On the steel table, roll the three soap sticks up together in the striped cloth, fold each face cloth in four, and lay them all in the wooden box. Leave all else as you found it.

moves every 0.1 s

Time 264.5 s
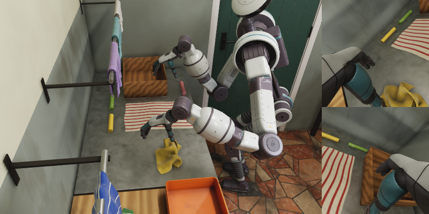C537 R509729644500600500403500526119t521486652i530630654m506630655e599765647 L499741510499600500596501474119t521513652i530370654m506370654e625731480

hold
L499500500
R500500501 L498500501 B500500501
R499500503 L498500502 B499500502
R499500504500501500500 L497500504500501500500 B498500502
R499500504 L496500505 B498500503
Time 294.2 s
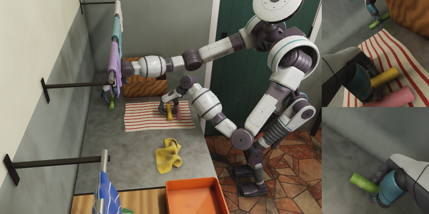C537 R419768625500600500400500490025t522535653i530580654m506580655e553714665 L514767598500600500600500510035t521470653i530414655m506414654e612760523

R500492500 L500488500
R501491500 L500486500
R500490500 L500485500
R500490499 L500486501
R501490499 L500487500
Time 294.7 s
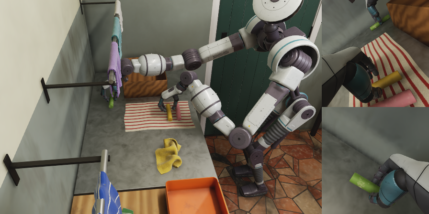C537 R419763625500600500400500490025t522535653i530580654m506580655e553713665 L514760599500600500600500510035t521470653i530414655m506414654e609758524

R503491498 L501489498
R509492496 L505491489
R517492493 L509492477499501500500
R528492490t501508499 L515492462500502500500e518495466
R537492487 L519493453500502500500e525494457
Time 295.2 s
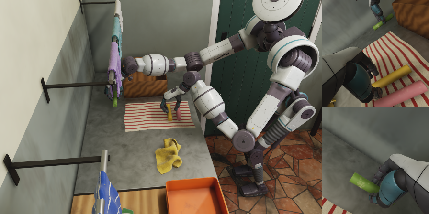C537 R428759622499600500400499490025t522535653i530580654m506580655e556721670 L519755587500600500600500508035t521470653i530414655m506414654e612757516

R543494485 L521494451500503500500
R544496485e518529516 L521496456500503500500
R542497486t501507498 L518498465500502500500
R541499487i500496499m500497499 L516500473500502499500
R542501486t500506498i500497499e513515519 L516500478500502499500
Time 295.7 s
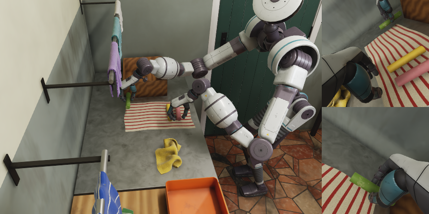C537 R450758614499600500400499490025t522535653i530580654m506580655e566737678 L529754567500600500600500504035t521470653i530414655m506414654e627754498

R543501485i500496499e512511521 L516500479500502500500
R545500484t500508498e514514514 L516501482500502500500
R546501483i500495499 L515501482500502500500
R545502484t501509499m500496499 L515502484500503499500
R543501484 L514501486
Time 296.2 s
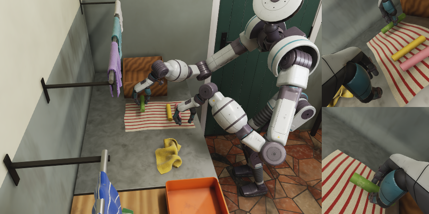C537 R474758606499600500400499490025t522535653i530580654m506580655e575745684 L537754558500600500600500499035t521470653i530414655m506414654e639751488

R541501485t500509498 L513502488500502500500
R538501486 L511501491500502500500
R533502488t500506498i500496499m500497499 L509501493500502500500
R529503488t500504499i500497499m500498499 L507501495500502500500
R526507489e509508500 L506502496500502500500
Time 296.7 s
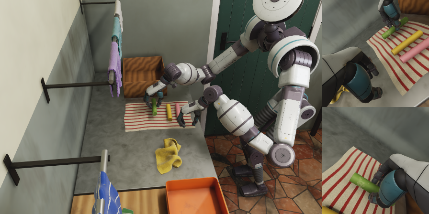C537 R492759599499600500400499490025t522534653i530580654m506580655e582753684 L542755554500600500600500495035t521470653i530414655m506414654e646748482

R524509490t500507499m500497499 L505501498500503500500
R519510493t500509498i499496499 L504501498
R514510495i499495499 L503501499500501499500
R506509497t500509498m500496499
R502509499
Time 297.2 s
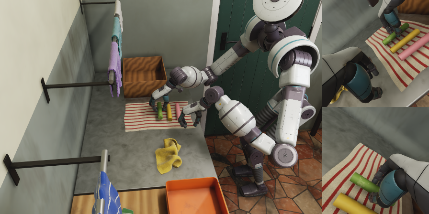C537 R500764596500600500400500490025t522535653i529580654m505580655e587757684 L543755553500600500600500493035t521470653i530414655m506414654e648747480

R500508500 L501500500
R500507500t500507499
R500506500t500506499i500496499m501497499
R500506500
R500505500t500505499i500498500m500498499
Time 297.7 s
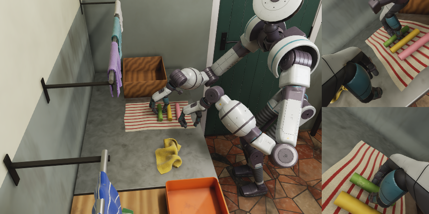C537 R500768596500600500400500490025t522534654i529580654m506579655e588758684 L544755553500600500600500493035t521470653i530414655m506414654e649747480

R500503500t499504499
hold
Rt499503499i500498499m500498499
Ri501499499
Rt500503500m500499500
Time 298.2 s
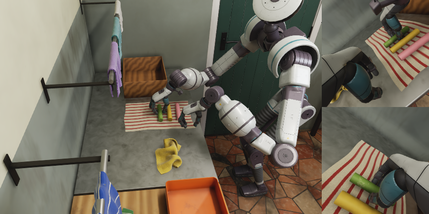C537 R500768596500600500400500490026t522533653i530580654m505579655e588758684 L544755553500600500600500493035t521470653i530414655m506414654e649747480

R500501500i500499500
Rt500501500
Rt500500499i499500500m500500499
Rt500499500i500501500m500501500
Rt500499500
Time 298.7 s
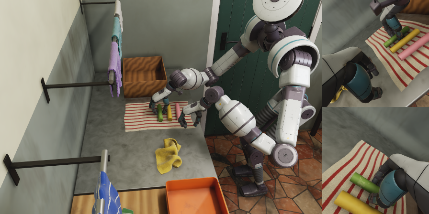C537 R500769596500600500400500490028t522532654i530581655m505580655e589758684 L544755553500600500600500493035t521470653i530414655m506414654e649747480

Rt500499500i500501500m500502500
Rt500497500i500503500m500503500
Rt500496500i500504500m500505500
Rt500498500i500504500
hold
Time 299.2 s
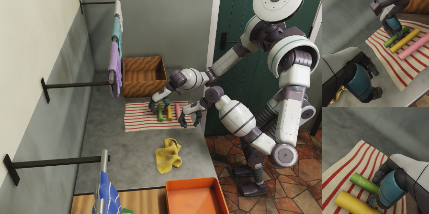C537 R500769596500600500400500490036t522529654i530586655m505586655e589758684 L544755553500600500600500493035t521470653i530414655m506414654e649747480

Rt500501500
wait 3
R500495500t500498500i500503500m500503500 Lt500503500i500497500m500497500
R500490500t500497500
R500486500 L500500501
R500485500
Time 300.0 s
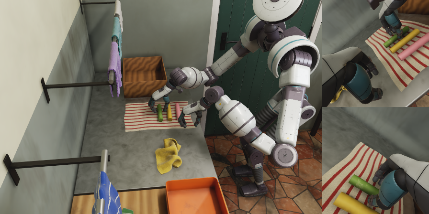C537 R500764596500600500400500490041t521527654i530589655m505589655e587757684 L544755554500600500600500493041t521472653i530411655m506411654e648747480

R500484500 L500500502500499500500
R500485500 L500500502
R502489501 L500500503500499500500
R504492504e497497506 L500500504500499500500
R512495513 L499501508500498500500
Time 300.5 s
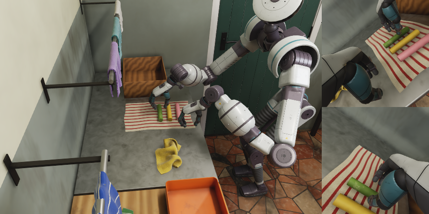C537 R501758597500600500400500490042t521527654i530589655m505589655e585755684 L544755555500600500600500495041t521473653i530411655m506411654e648748482

R520496525 L499501512500496500500
R529497534 L499502517500495500500
R535497538 L498502518499495501500
R537498537 L498503519499496500500
R535499533 L498503518499496500500
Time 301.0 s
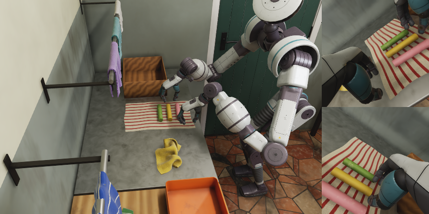C537 R518756615499600499401499490042t521527654i530589655m505589655e595760700 L543757564500600500600500503041t521473653i530411655m506411654e642753489

R533502526e522505529 L498504517500496500500
R532505520 L498504516500497500500
R531508516 L498505516500497500500
R530511514 L498506516500497500500
R524512511 L499508513
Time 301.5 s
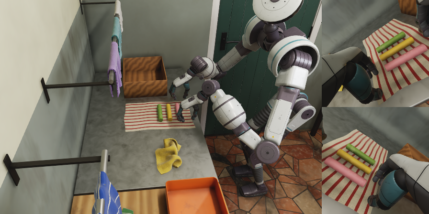C537 R534760625500600500401500490042t521527654i530589655m505589655e608763713 L542759572500600500600500509041t521473653i530411655m506411654e637758498

R518512509 L500508510500499500500
R510510504 L500508505
R503510501 L500508501e502500499
R500509500 L500509500e504499497
R500510500 L500509500
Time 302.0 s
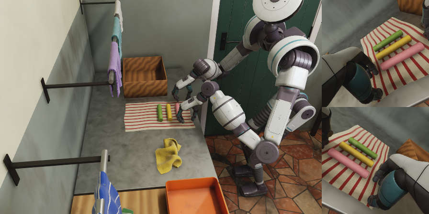C537 R538765626500600500400500490042t521527654i530589655m505589655e615765717 L542764574500600500600500510041t521473653i530411655m506411654e638760499

R500509500 L500509500
R500508500 L500508499
R500506500 L500507499
R500505500 L500505500
hold
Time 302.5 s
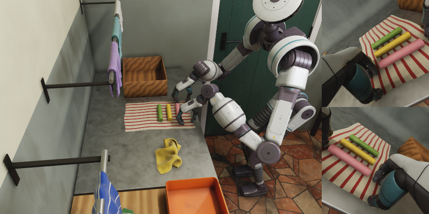C537 R538769626500600500400500490042t521527654i530589655m505589655e617765717 L542767574500600500600500510041t521473653i530411655m506411654e640760499

hold
L500500500
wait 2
R500501500 L500501500
R500502500 L500502500
R501503500 L500503500
R501503500 L500503500
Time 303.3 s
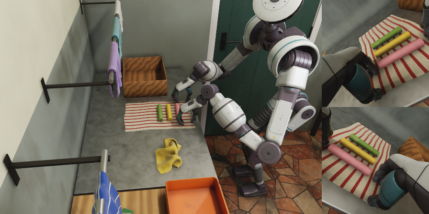C537 R538769626500600500400500490042t521527654i530589655m505589655e617766717 L542768574500600500600500510041t521473653i530411655m506411654e641760499

R500502500 L500503500
R500502500
Li500499500
Rm501501499
Li499499500
hold
R499502500t500503499i500498500m500499500 Lt501499500i500500501m500501500
Rt500506500i500495500m500496501 Lt501496500i500504500m500504500
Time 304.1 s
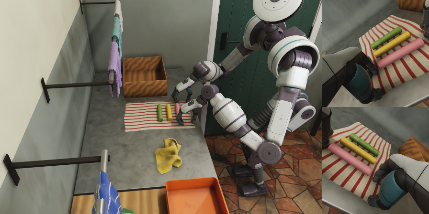C537 R538770626500600500400500490041t522527653i530589655m506589654e618766717 L542768574499600501600501509041t521473653i530411654m506411654e641760499

Rt500505500
R498502500t500504500i500495500m500495500 L499503499499499500500i500505500m500504501
R498502500500500501500t500504500i500495500m500495500 L498503500t500497500i500504500m500504500
R497502500t500504500i500494500m500495500 L498503500i500504500m500505500
R497502500t500504500i500494500m500495500 L498503499t500497501i500505500m500505500
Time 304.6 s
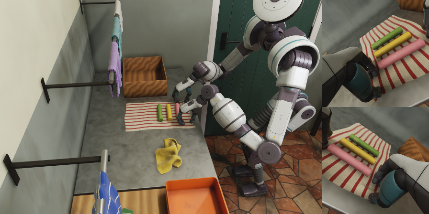C537 R537770626499600500401499490027t522534653i530581655m506582655e618766717 L541768574498600500599502510030t522468653i530417654m506418654e641761499

R497502499t500504500i500494500m500495500e498498502 L497503499t500497500m500505500
R497502499500500501500t500504500i500494500m500495500 L497503499500500500500t500496500i500505500m500505500
R497502500t500504500i500494500m500495500 L497503499t500495500i500505500m500505500
R497502500t500504500i500494500m500495500 L497503499i500505500m500505500
R496502500t500504500i500494500m500495500 L497503499t500496500i500505500m500505500
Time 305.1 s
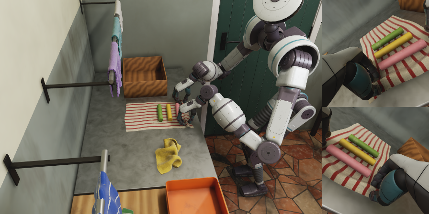C537 R536770626499600500401499490012t522540653i530572655m506574655e617765718 L540768574498600500599502510017t522463653i530424655m506426655e640760499

R496502500500500501500t500504500i500494500m500495500 L497503499t500495500i500506500m500505500
R497502500t500504500i500493500m500495500 L497503499500500501500i500506500m500505500
R498502500t500504500i500493499m500495500 L498503500t499495500i500506500m500505500
R498502500t500504500i500494499m500494500 L499503500t499495500i500506500m500505500
Rt500505500m500494500 Lt500495500i500507500m500505500
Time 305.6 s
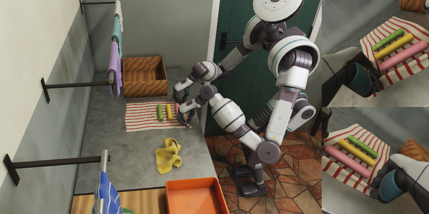C537 R535770626498600500401498490000t522545654i530564655m506566655e616765718 L538768574497600500599503510003t521456653i530432655m506434655e640760499

R498502500t500506500m500494500 L499503499t500495500i500507499m500505500
Rt500507498i500493498m500498499 Lt500495500i500507499
Rt501517494i499488495m500495497 Lt500494500
Rt503526491i499483493m500493496 Lt500490497i499510497m500504498
Rt503528490i498481492m500493496 Lt501481493i499516494m500507496
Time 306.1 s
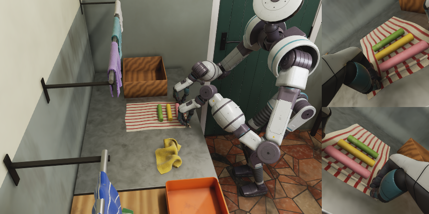C537 R535770626498600500401498490000t521546654i531563655m506561654e616765718 L538768574497600500599503510000t522453654i530435656m506438655e640760499

Lt502473489i499521492m501510495
Rt503525490i494484493 Lm501508496
Ri491487494
L500503499499500500500
Ri496483493
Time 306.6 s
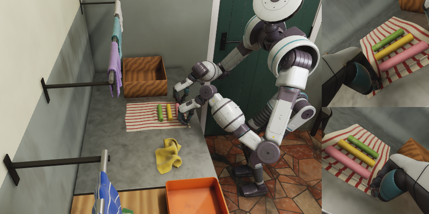C537 R535770626498600499401498490000t519549653i529564655m505562654e616765717 L538768574497600500599503510000t520453654i526436655m505440654e640760500

hold
hold
R499499501t506524491 L499501498
R499497501 L499499498
R498494501 L498495499500500499500
R497492501500500499500 L498492499
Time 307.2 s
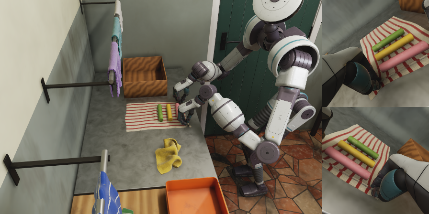C537 R534769625498600499401498490000t518549653i527564655m505562654e616765717 L538767574498600500599502510000t520453654i526436655m505440654e639760500

R496490501 L497490499500500499500
R496490501501500498500 L497490499500500498500
R495490500 L496490499
R493490500500500498500 L494491499500500498500
R490490500500500498500 L490490498500500498500
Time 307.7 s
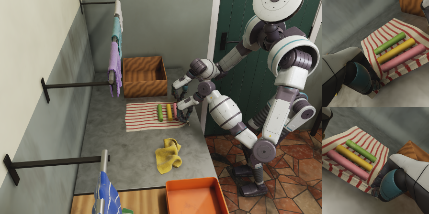C537 R532764625501600500401501490000t518549653i527564655m505562654e611764714 L536762574501600500599499510000t520453654i526436655m505440654e634759501

R487490500500500497500 L487489498500500497500
R485492499501500497500 L485491497500500497500
R484494499501500497500 L483494497500500497500
R483496499500500497500 L483497497500500497500
R482497500500500497500 L483498498500500497500e483494503
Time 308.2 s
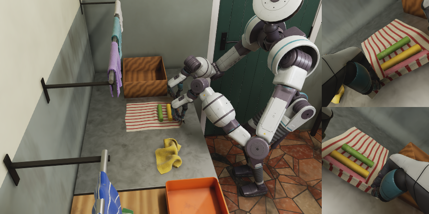C537 R525760624506600500401506490000t518549653i527564655m505562654e603761710 L529758573506600501599494510000t520453654i526436655m505440654e625757504

R482499499501500497500 L482499497500500497500e484493503
R481499499501500497500 L481498497501500497500e484494505
R480499499500500497500 L481499497501500497500e484494506
R480499499500500497500 L481500497500500497500
R481499499500500497500 L481499497500500497500
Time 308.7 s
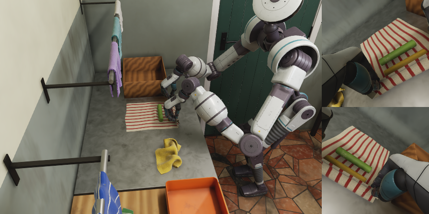C537 R515760623512599501401512490000t518549653i527564655m505563654e596758705 L520758572512599501599488510000t520453654i526436655m505440654e617754507

R482499499500500497500 L482499497500500497500
R482500500501500497500e487491495 L482500497500500497500
R481500500501500497500e486491495 L482501498500500497500
R482501499e488492494 L482501497501499498500
R482501499500500498500 L483502497500499498500
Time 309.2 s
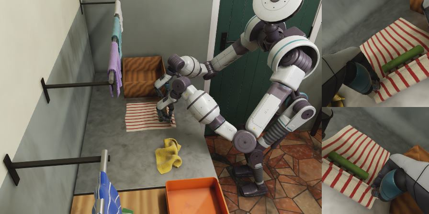C537 R506760623518598502402518490000t518549653i527564655m505563654e589754701 L510758572518598502598482510000t520453654i526436655m505440654e609751510

R484500499500500498500 L484501497500500498500
R485501500500500498500 L485501498500500498500
R486502500 L487501498
R488501500500500499500 L488501498500500499500
R489501500500500499500 L489501497
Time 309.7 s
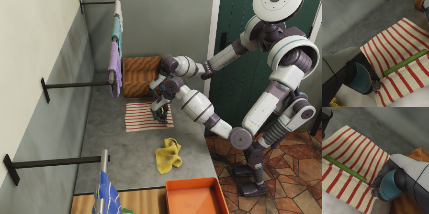C537 R499760622521598502403521490000t518549653i527564655m505563654e584752698 L503759571521598502597479510000t520453654i526436655m505440654e604749513

R490501500 L490501498500500499500
R491502500501500499500 L491503498
R491502500 L492502498
R493502500 L494502498500500500500
R495501501 L496501499
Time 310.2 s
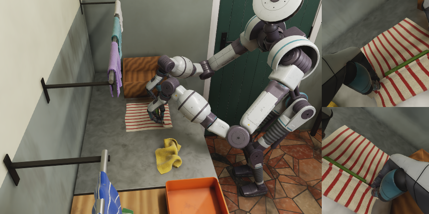C537 R495761621523597502403523490000t518549653i527564655m505563654e582750696 L499760570522597502597478510000t520453654i526436655m505440654e601747515

L497500499
hold
hold
hold
R497501501500500499500 L498501498500500499500
R495502501500500498500 L496502498500500498500
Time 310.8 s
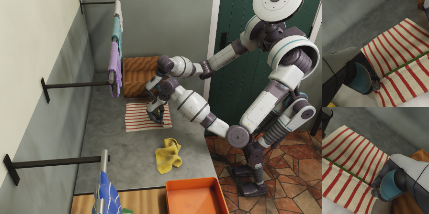C537 R494762621523597502403523490000t518549653i527564655m505563654e582750695 L498760570523597503597477510000t520453654i526436655m505440654e601747515

R493503500500500496500 L494503498500500496500
R492504500500500495500 L492505498500500495500
R491504500501500496500 L491505498500500496500
R491505500501500496500 L492504498501500496500
R493503501501500496500 L493503498500500497500
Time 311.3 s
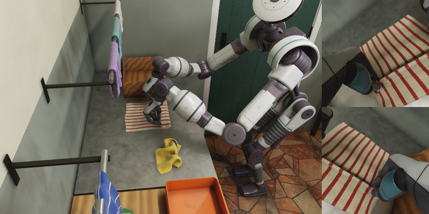C537 R490764621530595503405530490000t518549653i527564655m505563654e578747692 L494762570530595503595470510000t520453654i526436655m505440654e596745518

R495502501 L495502498500500497500
R497502501500500499500 L497501499
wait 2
L500500499
Rt506523491 Lt504473490
R499500501t505513495i502492497m501500498 Lt503484493i503510496m501498498
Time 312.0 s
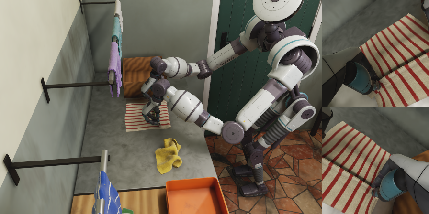C537 R489764621532595503406532490000t518549653i527564655m505563654e577746690 L493763570532595503594467510000t520453654i526436655m505440654e595744519

Rt504493499i503510500m501513500 L499500499t501504498i502490500m500487500
R499500501t503479501i502523500m501519501 Lt501518499i503476500m500474501
Rt503476501i501523500m501523500 Lt500521500i502476500m500478501
Rt500484501i500517499m500515500 Lt500516501i501482499m500485500
Ri500506499 Lt500506500i500494499m500493500
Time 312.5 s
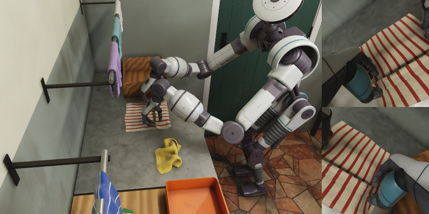C537 R489764621532595503406532490040t522527653i530588655m506587654e577746691 L493763569532595503594467510039t521472653i530412655m506414654e595744519

Rt500499500 Lt500501500
hold
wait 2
R499500500 L499500500
R497500500 L497500500
R496500500 L496500500
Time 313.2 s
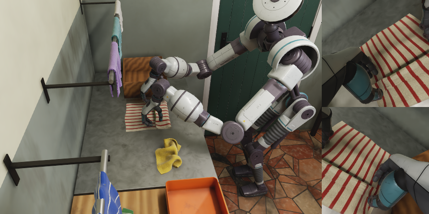C537 R488764621532595503406532490043t521526653i530589654m506589654e576746690 L492763569532595503594467510042t521474653i530411654m506411654e594743519

R495499500 L495500500
R495499500 L495500500
R494499500 L494500500
R494500500 L494500500
R494500500 L494499499
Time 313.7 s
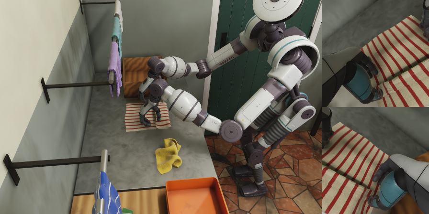C537 R485764621532595503406533490043t521526653i530589654m506589654e575745689 L489763569533595503594467510042t521474653i530411654m506411654e592742520

R493498499500500501500 L492498499500500501500
R491496499500500502500 L491496499500500502500
R488494499500500503500 L489493499500500504500
R486492499500500505500 L487492498499500505500
R485491499499500506500 L484492498499500506500
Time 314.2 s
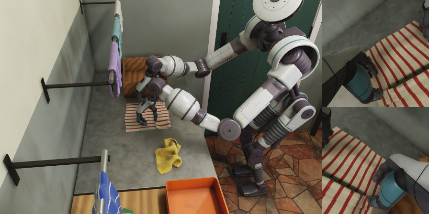C537 R480762621528596503405529490043t521526653i530589654m506589654e573742688 L484760569528596503595472510042t521474653i530411654m506411654e590740521

R484493499499500506500 L483493498499500506500
R482496499499500507500 L482496498499500507500
R480498498499500507500 L480498498499500507500
R476500497499501509500 L477501497500500508500
R472501497499500510500 L473501497499500510500
